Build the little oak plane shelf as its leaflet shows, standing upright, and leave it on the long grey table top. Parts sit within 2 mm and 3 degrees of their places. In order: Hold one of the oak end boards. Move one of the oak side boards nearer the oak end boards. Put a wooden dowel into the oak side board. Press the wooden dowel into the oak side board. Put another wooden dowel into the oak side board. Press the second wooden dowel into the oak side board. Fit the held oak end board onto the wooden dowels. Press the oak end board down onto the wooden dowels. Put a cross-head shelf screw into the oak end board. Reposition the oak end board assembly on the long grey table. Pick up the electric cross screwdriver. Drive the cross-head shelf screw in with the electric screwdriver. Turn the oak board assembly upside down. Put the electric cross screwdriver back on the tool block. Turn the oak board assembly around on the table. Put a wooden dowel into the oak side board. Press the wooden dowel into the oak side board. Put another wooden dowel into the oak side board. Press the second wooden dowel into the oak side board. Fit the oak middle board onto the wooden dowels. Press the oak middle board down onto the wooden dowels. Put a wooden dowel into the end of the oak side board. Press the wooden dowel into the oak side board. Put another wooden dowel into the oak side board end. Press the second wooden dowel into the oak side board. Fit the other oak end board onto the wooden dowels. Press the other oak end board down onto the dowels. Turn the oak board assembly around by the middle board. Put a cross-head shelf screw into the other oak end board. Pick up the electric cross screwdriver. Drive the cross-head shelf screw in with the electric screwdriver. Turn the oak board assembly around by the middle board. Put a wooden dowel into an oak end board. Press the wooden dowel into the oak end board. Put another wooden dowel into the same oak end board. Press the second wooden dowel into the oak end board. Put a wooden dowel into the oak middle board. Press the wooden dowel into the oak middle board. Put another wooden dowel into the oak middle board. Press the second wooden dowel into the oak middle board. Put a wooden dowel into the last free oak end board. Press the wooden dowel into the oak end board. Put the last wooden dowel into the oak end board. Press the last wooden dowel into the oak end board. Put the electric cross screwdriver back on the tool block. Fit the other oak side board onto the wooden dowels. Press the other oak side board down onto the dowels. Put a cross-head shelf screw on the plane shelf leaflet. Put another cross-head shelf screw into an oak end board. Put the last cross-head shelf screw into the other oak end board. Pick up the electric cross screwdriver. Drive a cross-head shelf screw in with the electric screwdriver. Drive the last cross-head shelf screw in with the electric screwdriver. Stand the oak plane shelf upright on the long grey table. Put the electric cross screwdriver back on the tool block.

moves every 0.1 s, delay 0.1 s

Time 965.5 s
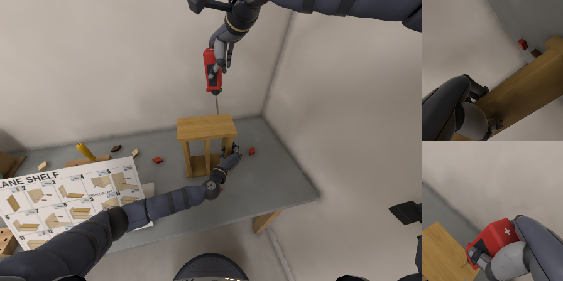C547 R507548363499600500465500594020t546533618i515572624m504565623r488561620l472568609e583504294 L517631360485500599401502485010t515467624i521443625m505442626r487442622l472443609e427620278 E500547

R545490510500513500500e519498488 L490479499503500487500
R547490511500514500500e518497487 L501479500503500487500i499514495r501506498l502506498
R546491510500513500500e517499489 L515479501503501486500
R543492509500511499500e514500491 L528478502503501486500i499511495r501505498l501505498
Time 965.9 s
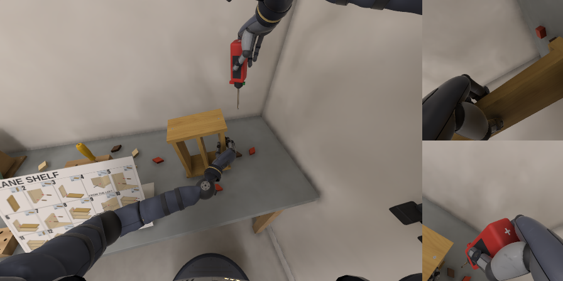C547 R527544368499600500483500599020t546533618i515572624m504565623r488561620l472568609e592503290 L513624360484500599403519485010t515469625i521444625m505443625r487443622l473443609e425621276 E500547

R535493506500509500500e510501493 L535480502502501487500t501467486
R519495503501505500500 L538481503503501487500
R505497500 L537481503503501487500i499510497m500505498l500504499
L533481502503501487500t501465484i499510496m500506497e535494509
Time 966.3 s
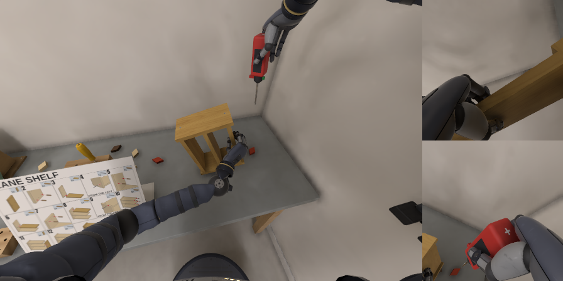C547 R541542371499600500496500600020t546533618i515572624m504565623r488561620l472568609e596504287 L525617362485500599408537486010t515469625i521445624m505443625r487443622l473443609e437622277 E500547

L528483502503500487500e530493509
L519486501502500487500e521494506
L508488498502501487500e509494507
L494489497503501487500e494494509
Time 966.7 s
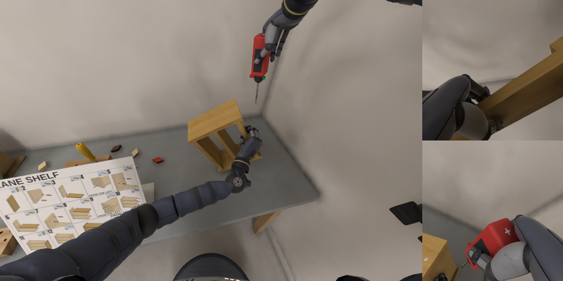C547 R541542371500600500496500600020t546533618i515572624m504565623r488561620l472568609e596504287 L538611364485500599417554487010t515469625i521444625m505443625r487443622l472443609e450620280 E500547

L482490496503500487500t503463483i499511496e486498505
L476492495502500488500t503461482
R499498498 L475493495502500488500
L475495495502500487500t503462483
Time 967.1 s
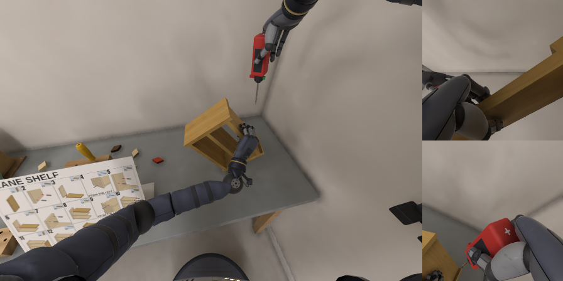C547 R541542371500600500496500600020t546533618i515572624m504565623r488561620l472568609e597504287 L532607363485500599428569489010t514469625i521445625m505443625r487442622l472443609e446619282 E500547

L475497494503500487500t503463484
L475499494503500487500t503465485i499511496
L474501494502500488500
L474503494502499488500t503467486i499510496m500506498
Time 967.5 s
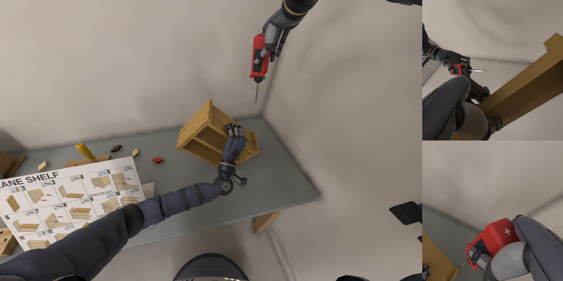C547 R541542371500600500496500600020t546533618i515572624m504565623r488561620l472568609e596504287 L520605361486500599442581492010t514469625i522444625m505443625r487443622l472444609e438620280 E500547

L475504493502499488500t502468487m500505498
L476505493501500488500t502470488
L477506493501500488500t502471488r501503499l500501500
L476506493502499488500m500506497r500503499l500499501
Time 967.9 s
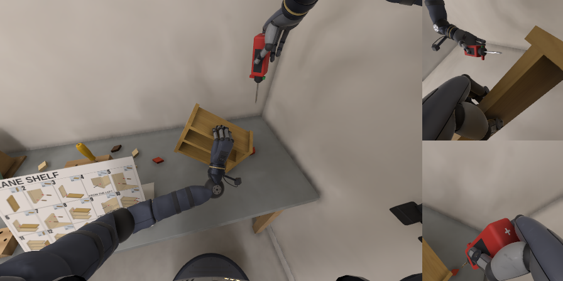C547 R541542371500600500496500600020t546533618i515572624m504565623r488561620l472568609e597504286 L509607360486500599458591494011t515469625i521443625m505443625r488444621l473447608e431621277 E500547

L475502493503499488500m500503498r500501500
L476501494503499488500t499469488i499513495m500502499
L478502495502499490500i499515494l500501500
L483502497502499493500t497466486i499515493m500502499r500501500
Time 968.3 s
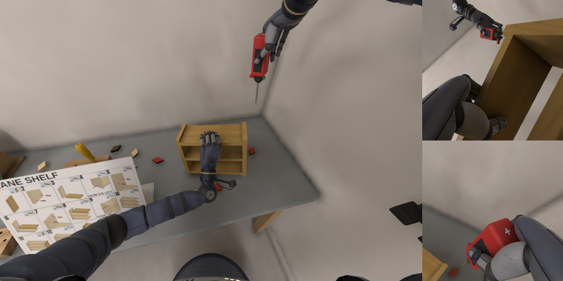C547 R541542371499600500496500600020t546533618i515572624m504565623r488561620l472568609e596504286 L499611357486500599476597496010t521470625i521443625m505447623r488447620l473446609e427623273 E500547

L488500498502499495500t498466486i498512494
L492500497501500496500t500466487i498509496
L493502496501500496500t502466486
L493500496501500496500t503464485i500510496r500502499
